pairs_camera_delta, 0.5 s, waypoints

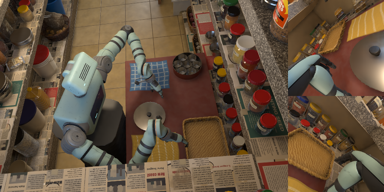R 166 238 1281, 10 52 85, 97 13 -20, 81, tips 13 -10 103, 18 89 104, 3 90 105. L 85 -13 1607, 11 51 85, -77 -49 40, 48, tips 13 2 104, 12 -80 106, 5 -37 62. Base. Camera 2270, -11 -52 -85

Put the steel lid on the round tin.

R: position x=+0 y=+0 z=+0 rotation rx=+0.1 ry=+0.0 rz=+0.0 | L: position x=-41 y=+70 z=-38 rotation rx=+3.7 ry=+17.7 rz=+29.5 grip=-1 thumb thumb_x=+0 thumb_y=-1 thumb_z=+0 index index_x=+0 index_y=+1 index_z=+0 middle middle_x=+0 middle_y=+0 middle_z=-1 | base forward=+0 left=+0 turn_left=+0.0
